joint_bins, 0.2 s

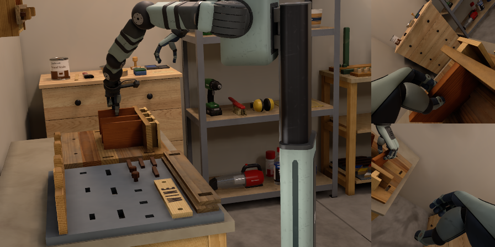R joints 149 77 34 118 53 6 -63, 468 -351 274, 1 0 -100, 98 18 1, 50, tips 13 8 105, 18 71 106, 3 71 105, -10 72 102. L joints 100 -13 14 60 -15 -11 -40, 586 -70 109, 2 -2 -100, -51 86 -2, 8, tips 13 -28 104, 20 -48 105, 5 -49 105, -8 -36 47. Torso joints 829. Base. Camera -289 1819 540, 29 -93 -23, -96 -29 -5

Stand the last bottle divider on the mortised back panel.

128 128 128 128 128 128 128 159 128 128 128 128 128 128 128 128 128 128 128 128 121 127 127 122 128 128 127 0 128 128 128 128 128 128 128 128 128 128 128 128 128 128 128 128
